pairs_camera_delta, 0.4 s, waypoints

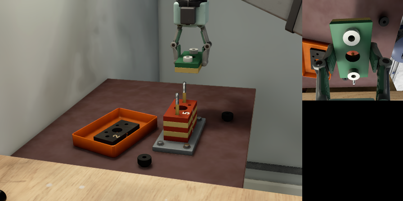R 94 -98 920, 3 93 37, 96 8 -27, 53. Base. Camera 399, -3 -93 -36

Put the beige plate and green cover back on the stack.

position x=-28 y=+38 z=-80 rotation rx=-0.2 ry=+0.0 rz=+0.0 grip=-14 | base forward=+0 left=+0 turn_left=+0.0
